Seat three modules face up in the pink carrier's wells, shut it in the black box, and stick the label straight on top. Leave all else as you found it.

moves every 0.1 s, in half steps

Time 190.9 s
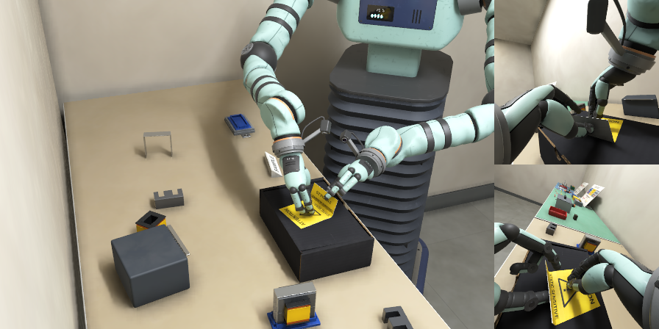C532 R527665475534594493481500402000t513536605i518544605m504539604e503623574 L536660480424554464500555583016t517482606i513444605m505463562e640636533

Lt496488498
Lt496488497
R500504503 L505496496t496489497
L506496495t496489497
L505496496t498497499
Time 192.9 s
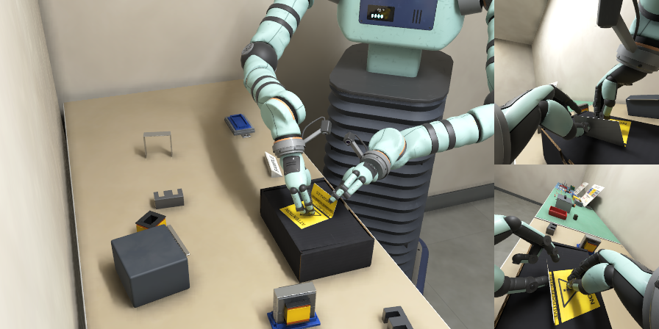C532 R527665475534594493481500402000t513536605i518544605m504539603e503623574 L538660477425554463499555583012t513478604i513444605m505463562e641635533

R498496509
R496492515497502498500
R495490524494502495500
R493490540487504490500
R491492553482506487500
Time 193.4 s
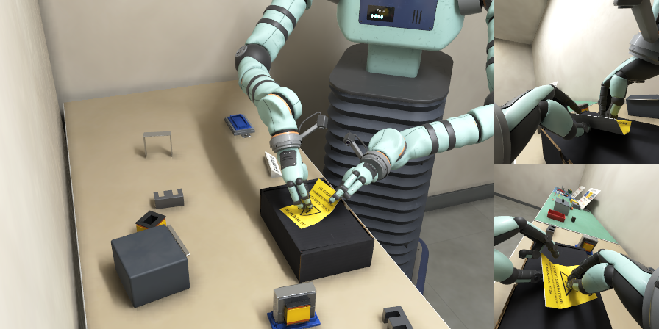C532 R526664479537592488479496402000t513536604i518544605m504541605e498627580 L538660477425554463499555583012t513478604i513444605m505463562e641635533

R488494556481508486500
R489500554484508485500
R493504542488504489500
R496506529492502494500
R498508516
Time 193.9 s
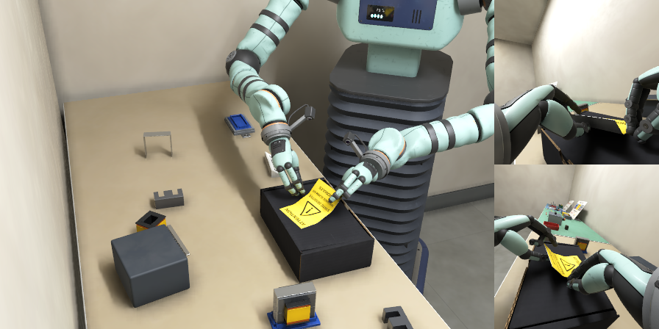C532 R523664491545585474472485405000t513536604i518544605m504541605e492636597 L538660477425554463499555583012t513478604i513444605m505463562e641635533

R500508507
R500506503
R500508503
hold
hold
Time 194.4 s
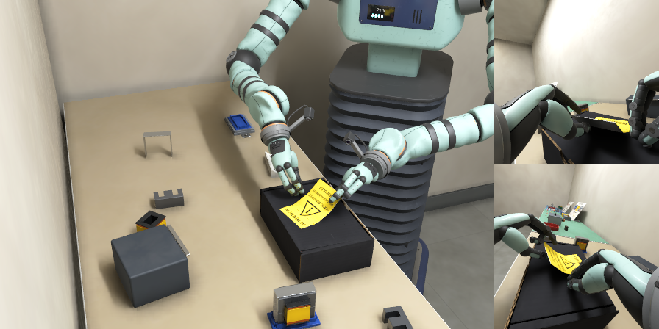C532 R523664492545585473472484405000t513536604i518544605m504541605e492636598 L538660477425554463499555583012t513478604i513444605m505463562e641635533

L499496502498502493500t500499500i500502500
L499496504495506486500t500496499i500504499
L497496508490508480500t500498500i500501500
L496496509486510472500i500501500
L494496508484512468500t501495499i501505499m500500499e500464470
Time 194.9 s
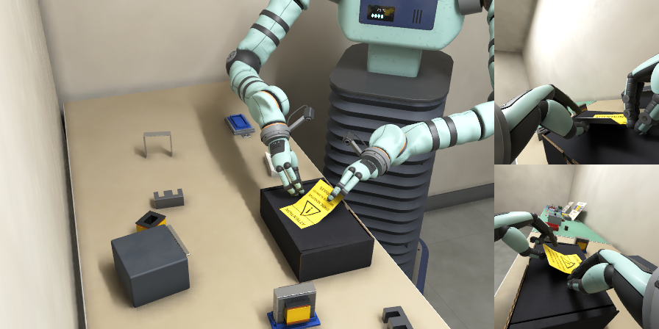C532 R523664492545585473472484405000t513536604i518544605m504541605e492636598 L538660478431563463512560579009t513475604i513446605m505463562e641632530

L494498508485514466500t500500501i500500501m500500501
Rm500499500 L494498508485514466500t500498500i500501500
L493496510487514468500t500495499i500505499m500500499
L494496508487512468500t500501500i499500500m500500501
L494498508484512468500m500501500
